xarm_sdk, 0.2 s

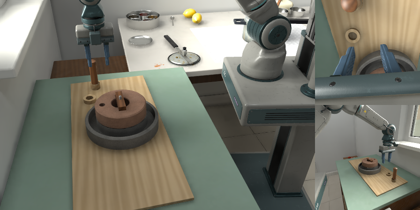R 630 86 151, 0 0 -100, -98 -18 0, 44. Camera 450 1011 602, -1 -83 -56, -100 2 0
arm.set_servo_cartesian([629.6, 86.0, 151.2, 180.0, -0.3, -79.4])
arm.set_gripper_position(342)

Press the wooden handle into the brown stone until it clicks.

arm.set_servo_cartesian([651.8, 40.4, 152.8, 179.9, -0.3, -79.8])
